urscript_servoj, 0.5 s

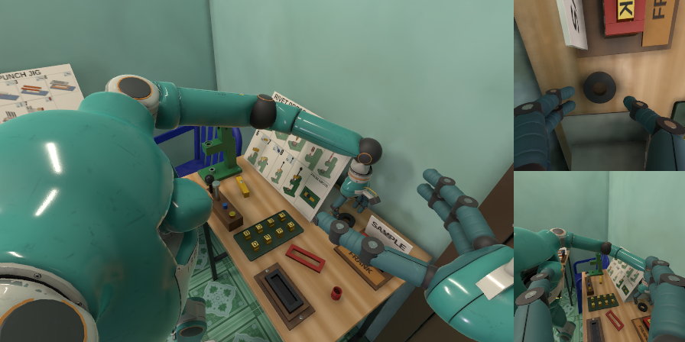R joints 52 38 12 100 -52 92 -128, 400 -147 453, -22 97 -7, 97 23 3, 126, tips 0 -75 146, 12 74 147, -12 74 147. L joints 80 37 -68 57 78 -81 52, 596 184 45, 1 2 -100, -96 -27 -2, 70, tips 0 44 146, 12 -43 147, -12 -43 147. Torso joints 469. Base. Camera 225 -330 670, 12 76 -63, 99 -15 0
servoj([0.9140, 0.6712, 0.2111, 1.7538, -0.9024, 1.6097, -2.2371]) # right
rq_move(0) # right
set_thumb([0.000, -0.075, 0.146]) # right
set_index([0.012, 0.074, 0.147]) # right
set_middle([-0.012, 0.074, 0.147]) # right
servoj([1.3953, 0.6404, -1.1930, 1.0018, 1.3559, -1.4057, 0.9162]) # left
rq_move(114) # left
set_thumb([0.000, 0.044, 0.146]) # left
set_index([0.012, -0.043, 0.147]) # left
set_middle([-0.012, -0.043, 0.147]) # left
set_torso([0.469])
set_base([0.000, 0.000, 0.0000])

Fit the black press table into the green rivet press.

servoj([1.3736, 0.5849, -1.1966, 0.9214, 1.3431, -1.3707, 0.8851]) # left
set_index([0.012, -0.042, 0.147]) # left
set_middle([-0.012, -0.042, 0.147]) # left
set_base([0.000, 0.000, -0.0001])
